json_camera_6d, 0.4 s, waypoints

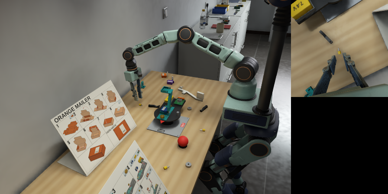R -48 -4 1603, 18 89 41, -65 42 -63, 29. Base. Camera 865, -4 -86 -50
{"arm": {"position": [-0.048, -0.004, 1.603], "rotation": [0.739, 0.155, -0.655, -0.649, 0.423, -0.632], "gripper": 0.029}, "base": [0.000, 0.000, 0.000]}

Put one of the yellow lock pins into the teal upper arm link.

{"arm": {"position": [-0.044, 0.036, 1.624], "rotation": [0.730, 0.182, -0.659, -0.667, 0.402, -0.627], "gripper": 0.029}, "base": [0.000, 0.000, 0.000]}
